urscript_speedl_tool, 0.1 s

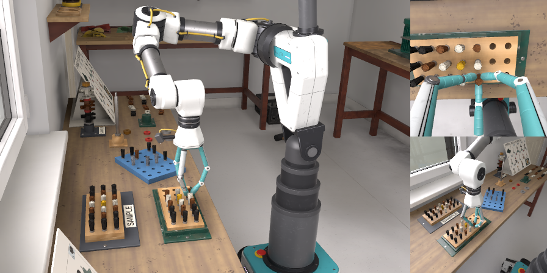R -34 647 1205, 0 100 0, 34 0 94, 10, tips 0 -11 199, 9 6 200, -10 6 200. Base. Camera 700, 1 37 93, 100 -2 0

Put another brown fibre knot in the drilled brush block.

speedl(in_tool([0.000, 0.000, 0.000, 0.00, 0.00, 0.00]), a=5)
rq_move(238)
set_thumb([0.000, -0.010, 0.002])
set_index([0.018, 0.017, -0.003])
set_middle([-0.014, 0.017, -0.003])
set_base([0.000, 0.000, 0.00])
